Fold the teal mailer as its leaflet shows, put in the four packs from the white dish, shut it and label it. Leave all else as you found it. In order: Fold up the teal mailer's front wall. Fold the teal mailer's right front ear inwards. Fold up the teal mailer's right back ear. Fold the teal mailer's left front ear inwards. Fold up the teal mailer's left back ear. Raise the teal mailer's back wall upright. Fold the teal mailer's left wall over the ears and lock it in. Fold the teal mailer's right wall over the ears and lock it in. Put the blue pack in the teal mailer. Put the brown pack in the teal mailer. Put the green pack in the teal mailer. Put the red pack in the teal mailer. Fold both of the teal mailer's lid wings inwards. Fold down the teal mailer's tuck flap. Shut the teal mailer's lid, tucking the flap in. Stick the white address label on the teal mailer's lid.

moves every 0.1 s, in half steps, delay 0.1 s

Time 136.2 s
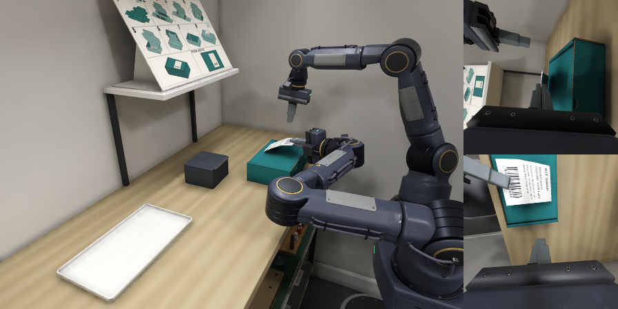C525 R554596532491599505412489546000e622531481 L551604501440514579514599493000e531600400

hold
L500498498
hold
L500498498
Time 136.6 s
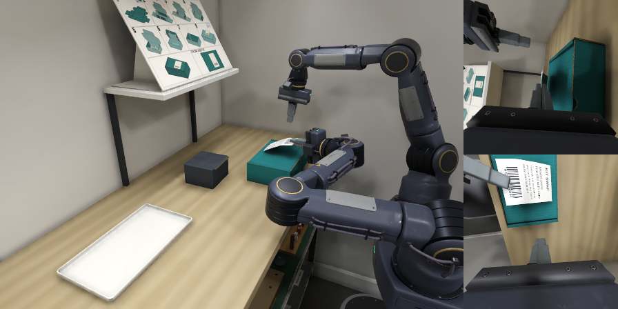C525 R554596532491599505412489546000e622531481 L551604501440514579514599493000e531600400

hold
hold
R480508473500500498500 L502506500e502486500
R459520446 L502514500500498500500e504470502
R442528425498498498500 L504518498e506462504
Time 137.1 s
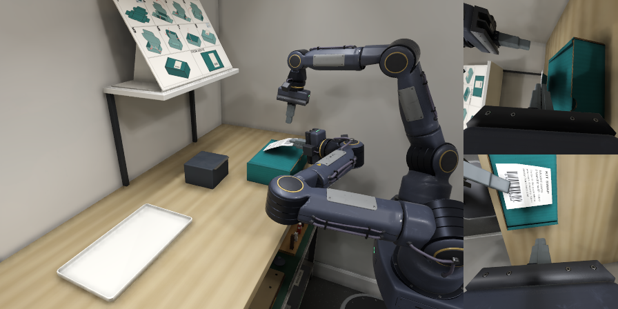C525 R550598527492600505412490546000e619532479 L551605501439514578514599493000e531597400

R439530421498498498500 L506520496e506460500
R439534421498500496500 L508518496e508462502
R446540427 L506516496e508464502
R465548454 L506510498e506476504
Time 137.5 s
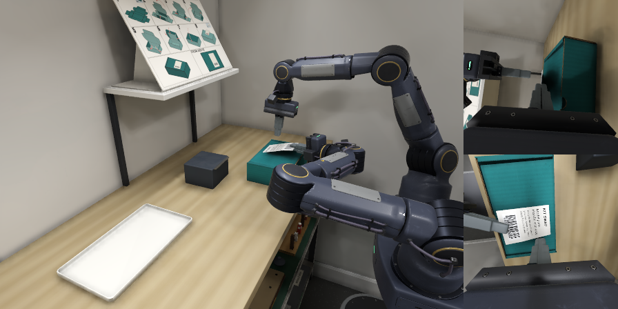C525 R537606511494600504411493546000e610537473 L552609500439514578514599493000e532589401

R487554479 Le502488500
R498552496 L502502500
R500538500 L502500500500500500510
R502522500
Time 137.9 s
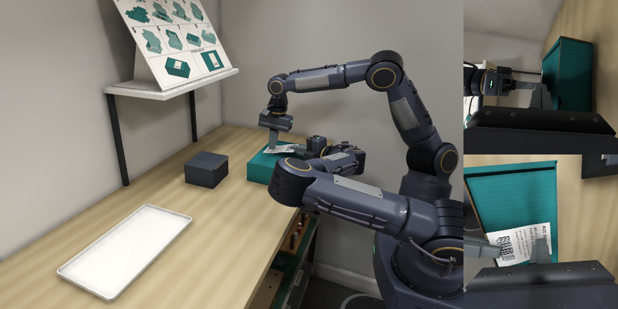C525 R535615509494600503411493546000e607539471 L552610500439515578514599493000e533587401

hold
hold
hold
hold
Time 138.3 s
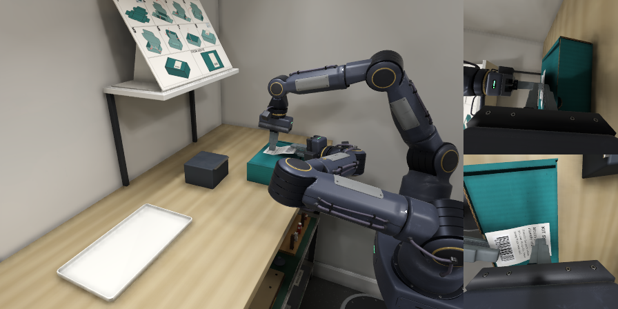C525 R535615509493600504412492546000e607539471 L552610500439514578514599493010e533587401

hold
hold
hold
hold
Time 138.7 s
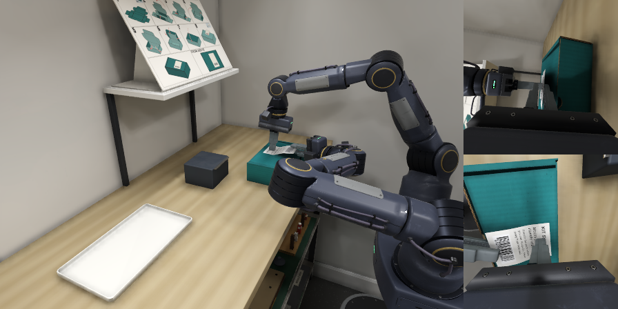C525 R535615509493600504412492546000e607539472 L552610500439514578514599493010e533587401

L504498498
L519498489
L539498480500500502504
L553494475e517466525
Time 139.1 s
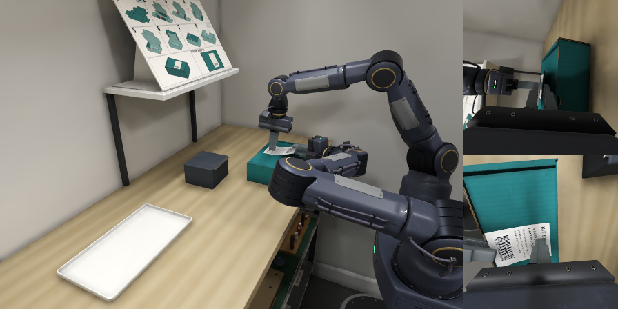C525 R535615509493600504412492546000e607539472 L556610498439514578514599493010e533587402

R502510498 L555492475500500500510e528442528
R502498498 L553490475e532434528
R508484496 L547490475e532444526
R533478482 L529492484e523466517
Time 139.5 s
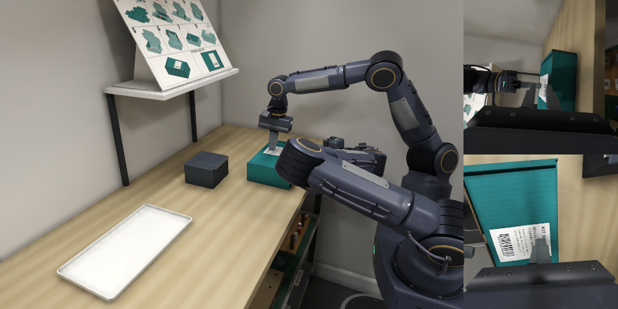C525 R536614509494600503411493546000e608538471 L566609493439514578514599493020e539575408

R557484473 L514494493
R545502477
R518516491
R502522500
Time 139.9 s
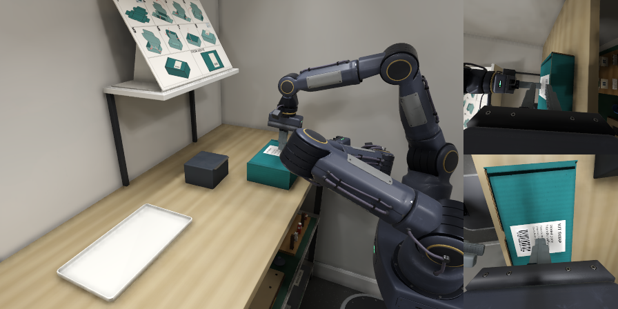C525 R543614505493600503411492546000e615534469 L568608492439514578514599493020e541573409

R502518500
R502510500
R502508500
R502496500
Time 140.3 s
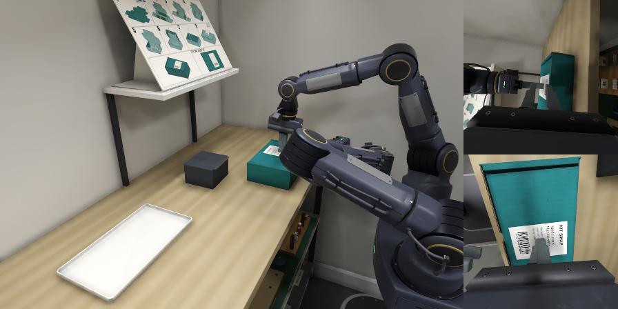C525 R543615505493600503411492546000e614534469 L568608492439514578514599493020e540573409

R508484498 L500500500
R533478484e531482488
R556484471
R547500475
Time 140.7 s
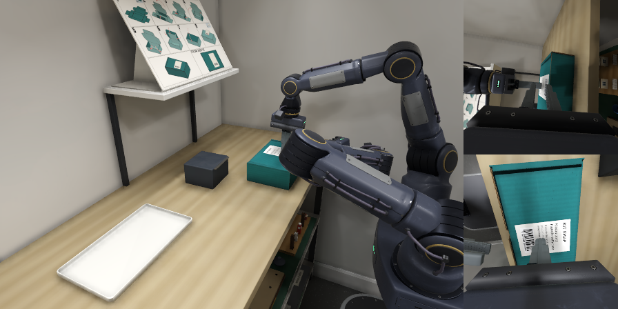C525 R549613502493600503412493546000e621531468 L567608492439514578514599493020e540573409

R518516491
R502524500
R500520498
R502512498
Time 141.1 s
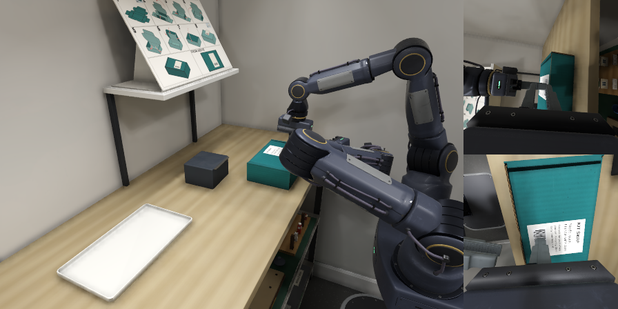C525 R551616501493600504412492546000e622530467 L567608492439514578514599493020e540573409

hold
hold
R502480498500498498516 L491488477496500492507
R504448502500498498531 L477474453493500484516
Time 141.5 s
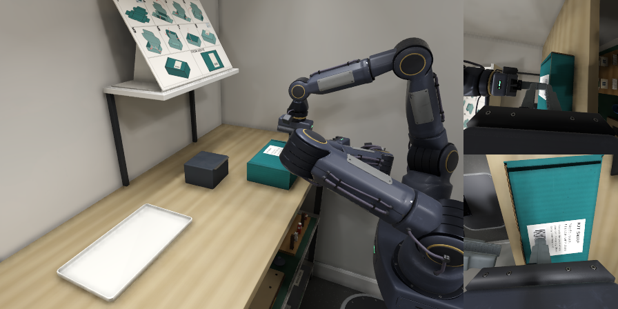C525 R551615501494600503411493546000e622530467 L567608491439516578516598492020e540572406

R511424513500500502500e526488506 L468462434491500478500e485468377
R522422529500500504538 L464460428489500477526e492472356
R535436554502500504500 L464462424487500475500e505476347
R549448577504500506517 L463460422487500475511e517484345
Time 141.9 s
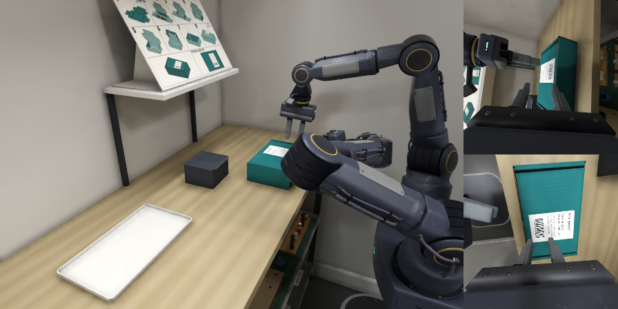C525 R555600507492600504411491545040e629527470 L559600476443532576532593484046e538566378

R557460587502500506500 L466462426487500477500e524498356
R559462591502500506508 L466462430489500477505e527512372
R557464591504502506500 L471468442491500480500e523518405
R555464587504500506504 L477474453493500484500e514520433
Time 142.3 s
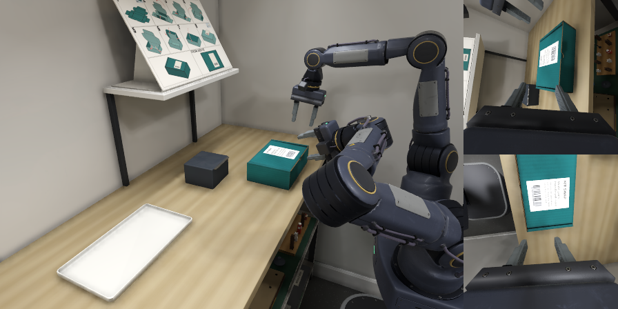C525 R567592526488599506412486545055e639525479 L552592462450547573546585476060e544567351

R546470573502500506500 L489486475496500492500
R537476558502500504500
R524486535
hold
